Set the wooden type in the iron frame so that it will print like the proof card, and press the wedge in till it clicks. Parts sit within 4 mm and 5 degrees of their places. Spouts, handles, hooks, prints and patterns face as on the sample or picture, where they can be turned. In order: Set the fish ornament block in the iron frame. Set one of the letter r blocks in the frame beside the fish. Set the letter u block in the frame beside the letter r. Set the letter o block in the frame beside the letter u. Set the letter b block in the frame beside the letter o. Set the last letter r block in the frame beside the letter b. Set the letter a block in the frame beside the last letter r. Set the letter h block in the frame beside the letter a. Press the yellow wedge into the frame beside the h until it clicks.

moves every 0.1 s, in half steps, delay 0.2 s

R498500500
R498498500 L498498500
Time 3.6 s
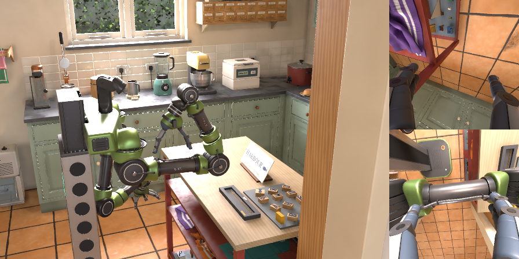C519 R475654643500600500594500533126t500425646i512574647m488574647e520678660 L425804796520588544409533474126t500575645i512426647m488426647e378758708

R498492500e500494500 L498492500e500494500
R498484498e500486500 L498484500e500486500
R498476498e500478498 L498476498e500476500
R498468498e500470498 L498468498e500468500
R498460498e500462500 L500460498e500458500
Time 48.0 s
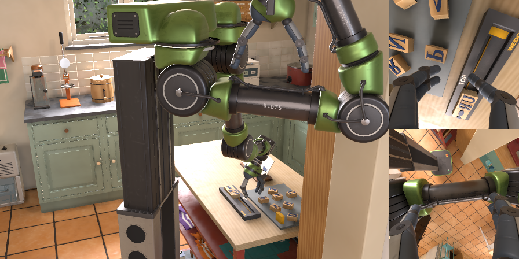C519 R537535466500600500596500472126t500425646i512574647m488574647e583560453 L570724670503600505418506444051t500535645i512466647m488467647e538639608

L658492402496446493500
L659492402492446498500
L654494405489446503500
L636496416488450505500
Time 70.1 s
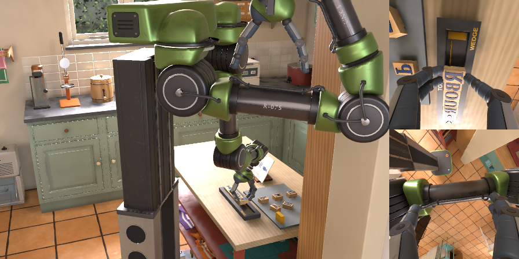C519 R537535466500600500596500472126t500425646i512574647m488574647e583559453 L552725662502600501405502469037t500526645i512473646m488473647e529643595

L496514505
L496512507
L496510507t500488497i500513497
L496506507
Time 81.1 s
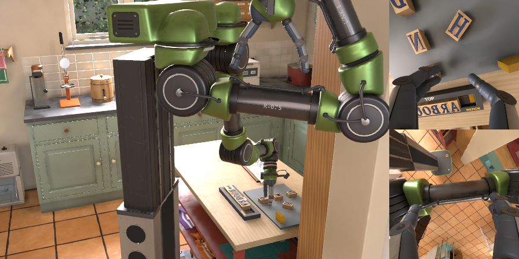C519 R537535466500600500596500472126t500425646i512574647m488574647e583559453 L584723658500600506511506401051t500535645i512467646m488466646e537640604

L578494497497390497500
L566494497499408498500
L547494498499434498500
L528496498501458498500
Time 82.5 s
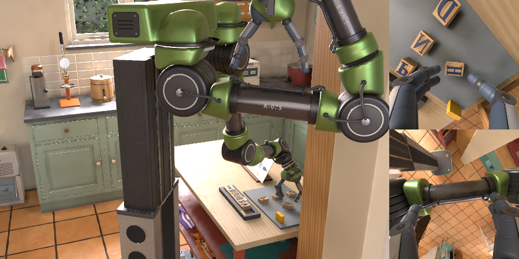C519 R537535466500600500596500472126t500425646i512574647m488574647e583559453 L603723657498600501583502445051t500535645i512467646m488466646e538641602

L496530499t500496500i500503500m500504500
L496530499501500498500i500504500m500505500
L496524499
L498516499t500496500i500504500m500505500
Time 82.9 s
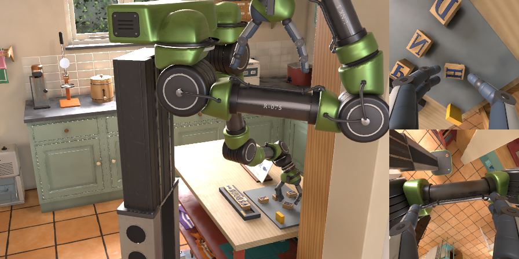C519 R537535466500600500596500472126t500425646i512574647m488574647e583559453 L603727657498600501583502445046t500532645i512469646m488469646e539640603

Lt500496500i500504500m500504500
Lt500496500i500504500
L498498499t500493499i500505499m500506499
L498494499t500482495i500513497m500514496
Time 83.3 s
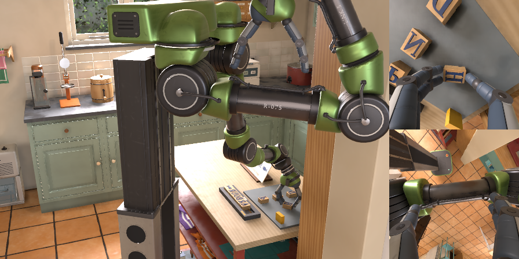C519 R537535466500600500596500472126t500425646i512574647m488574647e583559453 L603729658499600501583502445039t500529645i512472646m488473647e539640604

L494486498t500474490i500520494m500521493
L484472497500494500500t500477491i500518495m500519494
L469462493500486500500t500479493
L437460487500470500500t500482494i500517495m500518495
L406466480500454500500i500516496m500517496
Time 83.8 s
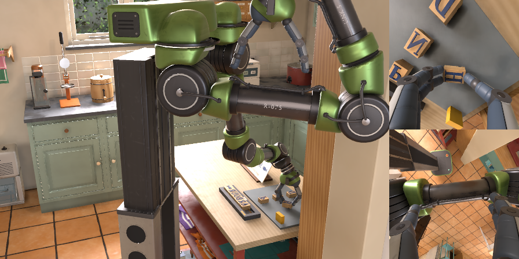C519 R537535467500600500596500472126t500425646i512574647m488574647e583559453 L600725657498600501586502448036t500526644i512473646m488473646e537641602

L375476472500436500500t500483495
L357486469500424500500t500484495i500515496m500516496
L347492468500416500500
L347496468500412500500t500485496i500514497m500515496
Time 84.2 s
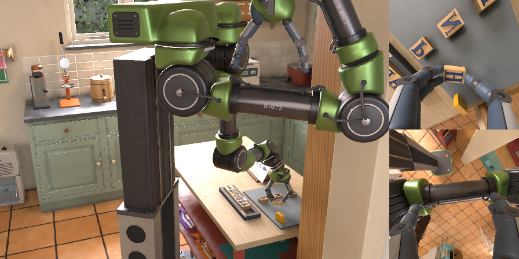C519 R537535466500600500596500472126t500425646i512574647m488574647e583559453 L585722654498600500596502474036t500526644i512473646m488473647e525643587

L363498471500418500500
L384500475500430500500
L419502484501450502500t500485496i500513497m500514496
L449502491501468502500t500486496i500512497m500513496
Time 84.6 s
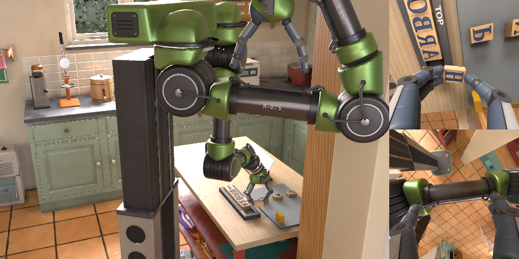C519 R537535466500600500596500472126t500425646i512574647m488574647e583560453 L563722650499600499598501517036t500527645i512473646m488473647e518642569

L472502496m500513497
L486500498t500487497i500511497m500512497
hold
hold
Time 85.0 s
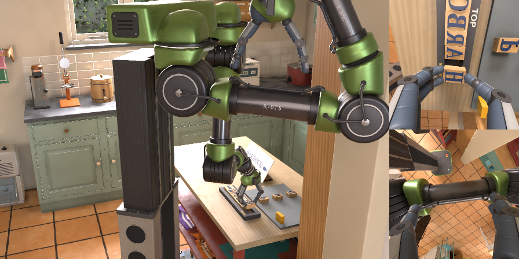C519 R537535466500600500596500472126t500425646i512574647m488574647e583560453 L557722648498600500595502531037t500527645i512473646m488473647e517641564

hold
Lt500488496m500511497
L497504503i500510497
L496508505t500488497
L496512505t500487497i500511497m500512497
L497514503t500486496i500512497m500513497
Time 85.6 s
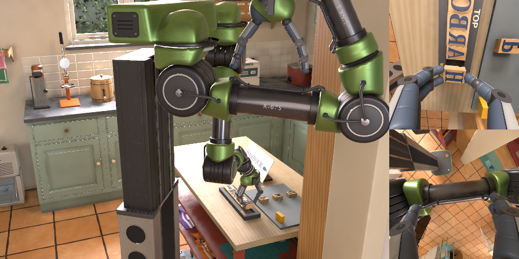C519 R537535466500600500596500472126t500425646i512574647m488574647e583559453 L557722649498600500595502531037t500527645i512473646m488474647e517641564

L498514501t500485496
L496514499
L496514501
L497514503
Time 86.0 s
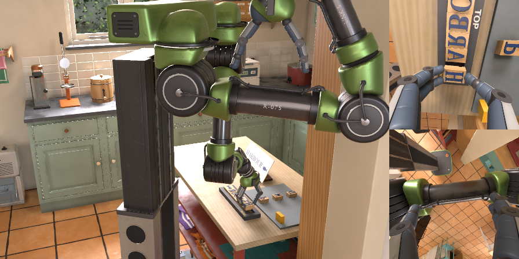C519 R537535466500600500596500472126t500425646i512574647m488574647e583559453 L557724649498600500595502531037t500527645i512474646m488474647e518642565

L496514505
L496514505
L496514507t500486496i500511497
L495512509
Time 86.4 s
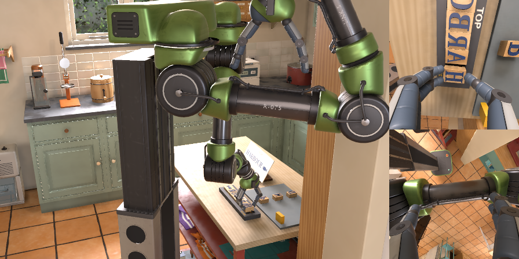C519 R537535466500600500596500472126t500425646i512574647m488574647e583559453 L556727649498600500595502531037t500527645i512473646m488474647e518642566

L496510507
L496506505
hold
hold
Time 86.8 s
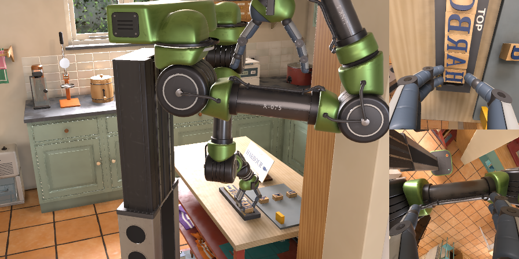C519 R537535466500600500596500472126t500425646i512574647m488574647e583559453 L556729650498600500595502531037t500527645i512473646m488474647e519642568

hold
L498500501498498499500t500490498i500508498m500509498
L497500503t500497499i500503499m500503499
Lt500501500i500499500m500499500
L498496501t500502500i500498500m500498500
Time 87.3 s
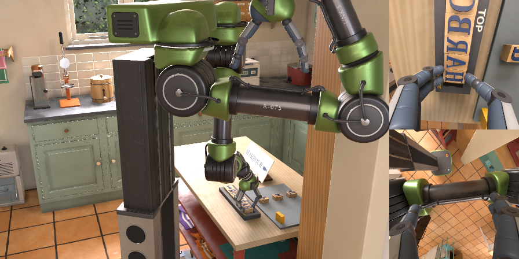C519 R537535466500600500596500472126t500425646i512574647m488574647e583559453 L556729651498600499595502531037t500528645i512473646m488474647e519642568

L500488500t500503500i500497500m500497500
L506478495t500504500i500496500m500496500
L527470481t500505500i500496500m500495500
L553468462501498498500t500496501i500504501m500505500
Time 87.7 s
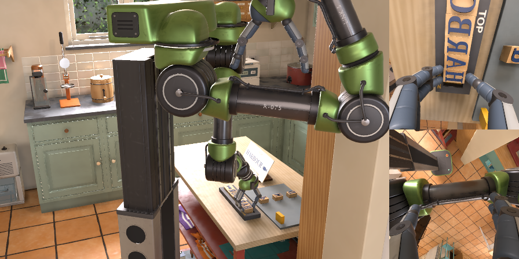C519 R537535466500600500596500472126t500425646i512574647m488574647e583559453 L556728651498600499595502532044t500531645i512470646m488471647e519642568

L590470438500496500500t500496501i500504501m500505500
L621470418501494498500i500505500
L637472408501494498500t500495500i500505500m500504500
L636476410501492498500t500493498i500506499m500505499
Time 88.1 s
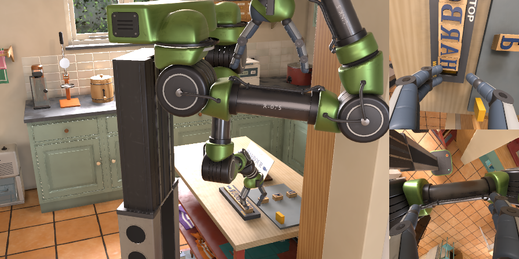C519 R537535466500600500596500472126t500425646i512574647m488574647e583559453 L565724645498600499594503533040t500529646i512472647m488473647e514641565

L608482428t500497500i500502500m500502500
L575486452499494498500t500493498i500505499m500505499
L542492473t500501500i500499500m500499500
Lt500501500i500499500
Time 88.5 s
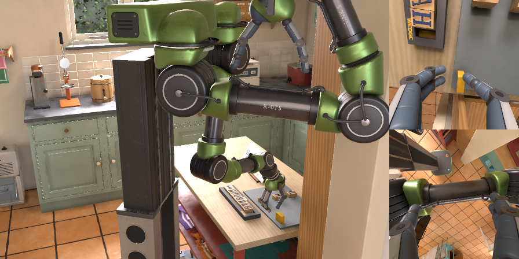C519 R537535466500600500596500472126t500425646i512574647m488574647e583559453 L585720631497600499593503536030t500524645i512477646m488477646e508641570

Lt500503501
L499498498501500498500
hold
hold
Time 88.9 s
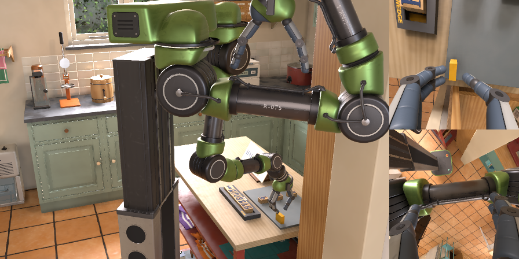C519 R537535466500600500596500472126t500425646i512574647m488574647e583559453 L588720630498600499593502537031t500525645i512476646m488476646e508641571

L496506499500498500500
L494514498500496500500
L493524496
L495528496500496500500t500496500i500504500m500503500
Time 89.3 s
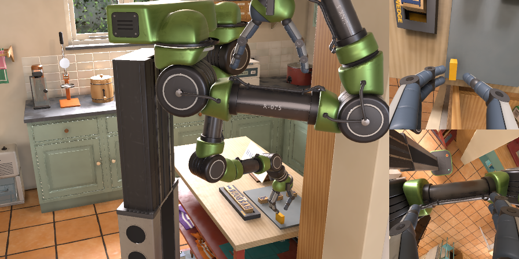C519 R537535466500600500596500472126t500425646i512574647m488574647e583559453 L588720630498600499593502538032t500525645i512476646m488476646e508641571

L495526496t500488500i500512500m500511500
L498522499
Lt500493500i500510500m500511500
L498508501t500492497i500506498m500506498
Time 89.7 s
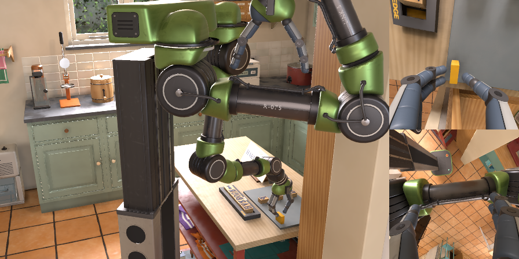C519 R537535466500600500596500472126t500425646i512574647m488574647e583559453 L587724629498600499592502540020t500519646i512482647m488481646e508641571

Lt500482491i500514494m500513495
Lt500472484i500521489m500520490
Lt500474485
Lt500474485i500522489m500522490
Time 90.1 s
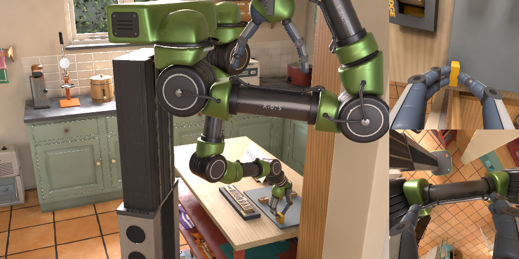C519 R537535466500600500596500472126t500425646i512574647m488574647e583559453 L587725629498600499592502540010t500514644i512486646m488486646e508642572

Lt500474485i500523489m500522489
Li500523488
hold
L498494501500504500500
L493486504500510500500
L481474509502528501500
